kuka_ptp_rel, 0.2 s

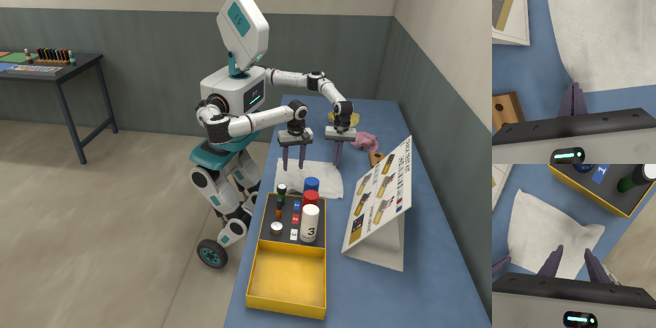R joints 111 50 -101 105 -73 91 -73, 438 -221 97, -1 4 -100, -79 -61 -1, 54. L joints 95 5 -96 58 -82 83 -20, 564 2 21, 3 -8 -100, -95 -31 0, 2. Torso joints 279. Base. Camera 813 -1298 888, -40 72 -57, 88 48 -1

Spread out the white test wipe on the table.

R: PTP_REL {A1 -0.31, A2 1.98, A3 0.40, A4 3.34, A5 -2.00, A6 -0.14, A7 -5.78}
R: GRIP(58.2)
L: GRIP(2.3)
